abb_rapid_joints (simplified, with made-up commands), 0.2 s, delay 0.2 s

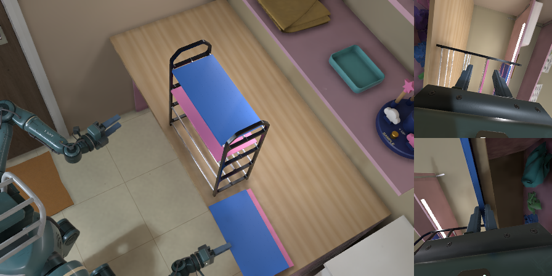R joints 41 68 -67 93 -44 -50 32, 600 -474 6, 95 -32 7, 6 -3 -100, 10. L joints 111 42 -99 122 18 -79 3, 564 134 260, 100 2 -6, 6 0 100, 45. Torso joints 187. Base. Camera 102 -654 1728, 40 30 -87, 71 -70 8
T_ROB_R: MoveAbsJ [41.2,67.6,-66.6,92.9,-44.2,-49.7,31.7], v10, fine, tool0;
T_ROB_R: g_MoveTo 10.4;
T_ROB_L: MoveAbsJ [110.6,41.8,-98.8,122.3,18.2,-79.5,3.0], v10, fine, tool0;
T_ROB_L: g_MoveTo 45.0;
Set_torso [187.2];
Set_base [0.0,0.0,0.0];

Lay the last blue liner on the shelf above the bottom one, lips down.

T_ROB_R: MoveAbsJ [39.9,70.1,-66.1,97.0,-45.4,-52.2,32.5], v100, fine, tool0;
T_ROB_R: g_MoveTo 0.0;
T_ROB_L: MoveAbsJ [110.6,41.9,-98.8,122.3,18.3,-79.5,3.0], v10, fine, tool0;
Set_base [0.1,0.1,0.0];
